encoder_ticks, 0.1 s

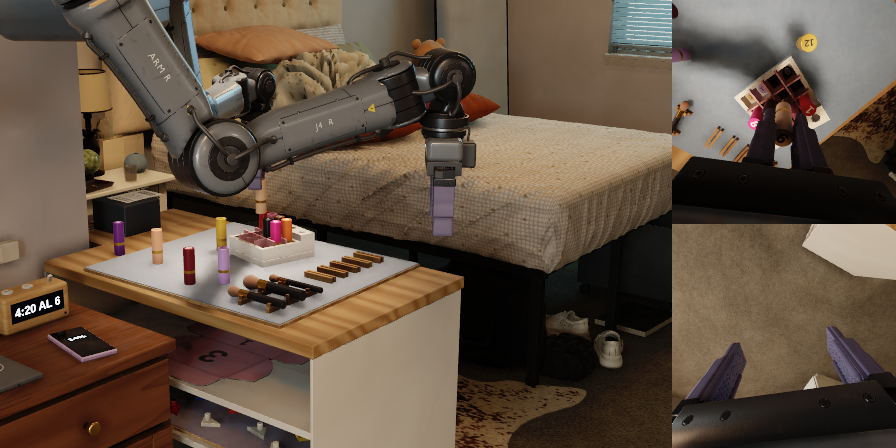R joints 24 -9 -33 83 18 -109 17, 500 7 1078, 0 0 -100, 0 100 0, 94. L joints 4 8 83 89 -25 -98 -64, 141 672 970, 0 0 -100, 8 100 0, 22. Torso joints 731. Base. Camera 423 -1424 1460, -5 96 -27, 100 5 0
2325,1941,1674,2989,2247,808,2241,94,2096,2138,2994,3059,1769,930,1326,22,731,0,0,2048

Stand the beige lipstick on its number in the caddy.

2325,1941,1674,2990,2247,807,2241,94,2089,2138,2989,3044,1771,948,1330,14,731,0,0,2048
